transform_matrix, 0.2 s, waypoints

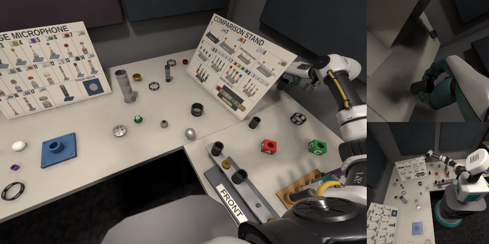R 514 -675 80, 26 -26 -93, 93 32 17, 24, tips 15 26 124, 23 64 125, 6 65 125, -10 40 59, -21 40 54. Base. Head -18 48. Camera 120 -31 542, 55 -20 -81, -31 -95 3
matrix: -0.253 0.930 0.265 0.514 0.910 0.322 -0.262 -0.675 -0.329 0.175 -0.928 0.080; gripper: 0.024; thumb: 0.015 0.026 0.124; index: 0.023 0.064 0.125; middle: 0.006 0.065 0.125; ring: -0.010 0.040 0.059; little: -0.021 0.040 0.054
base: 0.000 0.000 0.000
head: -0.315 0.839

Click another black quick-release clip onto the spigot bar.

matrix: -0.254 0.930 0.264 0.516 0.910 0.322 -0.261 -0.675 -0.328 0.174 -0.928 0.136; gripper: 0.008; thumb: 0.019 0.062 0.109; index: 0.021 0.045 0.118; middle: 0.005 0.049 0.118; ring: -0.010 0.041 0.057; little: -0.021 0.041 0.052
